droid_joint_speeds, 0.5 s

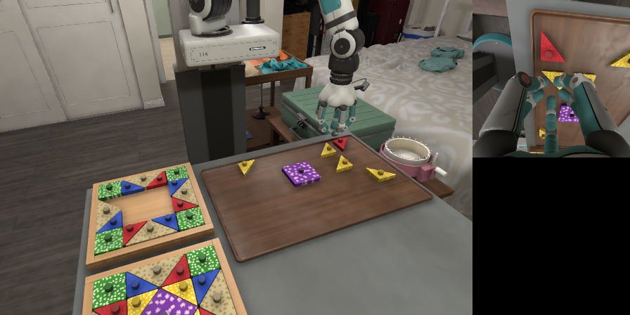R joints -38 38 114 -1 28 83, 436 289 84, 0 -1 -100, 72 -70 1, 26, tips 0 -21 146, 20 -6 147, 13 17 147, -13 17 147, -20 -6 147. Torso joints 712. Base. Camera 1124 -172 537, -80 18 -58, 25 97 -4

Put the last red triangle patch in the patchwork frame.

[-0.17, 0.06, -0.12, 0.00, 0.06, 0.17, 0.83, 0.000, 0.000, 0.000, 0.000, 0.000, 0.000, 0.000, 0.000, 0.000, 0.000, 0.000, 0.000, 0.000, 0.000, 0.000, 0.000, 0.000, 0.000, 0.000]
